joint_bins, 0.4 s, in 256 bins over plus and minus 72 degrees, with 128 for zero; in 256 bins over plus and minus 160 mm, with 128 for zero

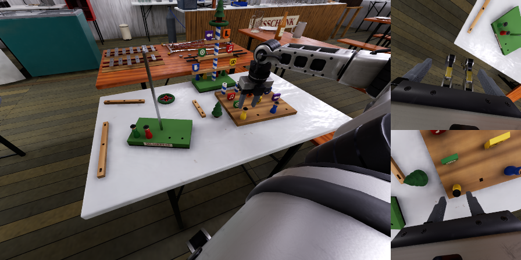R joints 106 91 -111 95 -94 81 32, 372 -528 97, 9 -4 -100, -46 -89 0, 48. L joints 135 32 -104 96 -51 98 -118, 386 119 354, 0 0 -100, 0 -100 0, 110. Torso joints 316. Base. Head -38 45. Camera 104 -50 452, 56 -43 -71, -61 -79 0

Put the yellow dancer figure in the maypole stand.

127 128 128 127 128 128 127 112 128 128 128 128 128 128 128 255 128 128 128 128 128 128
